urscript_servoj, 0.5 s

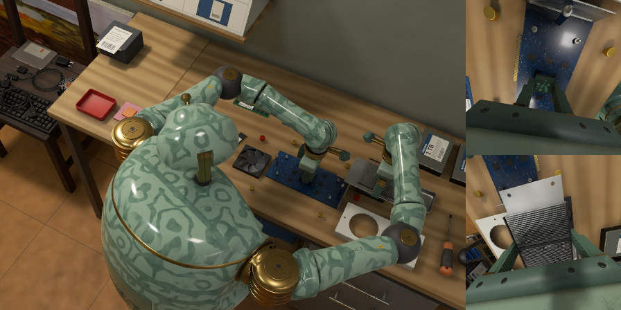R joints 97 31 -80 74 122 -117 -27, 620 -206 106, 0 0 -100, 95 31 0, 98. L joints 102 5 -103 79 119 -92 30, 520 -25 33, -1 0 -100, -95 -31 1, 35. Torso joints 218. Base. Camera -265 -467 1419, 40 39 -83, 73 -69 2
servoj([1.6928, 0.5376, -1.3882, 1.2872, 2.1214, -2.0375, -0.4677]) # right
rq_move(28) # right
servoj([1.7829, 0.0812, -1.7949, 1.3836, 2.0703, -1.6046, 0.5286]) # left
rq_move(174) # left
set_torso([0.218])
set_base([0.000, 0.000, 0.0000])

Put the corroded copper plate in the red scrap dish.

servoj([1.6952, 0.5372, -1.3889, 1.2885, 2.1239, -2.0396, -0.4647]) # right
rq_move(57) # right
servoj([1.9201, 0.2504, -1.7643, 1.6050, 2.1918, -1.6825, 0.5940]) # left
rq_move(187) # left
set_base([0.000, 0.000, 0.0001])
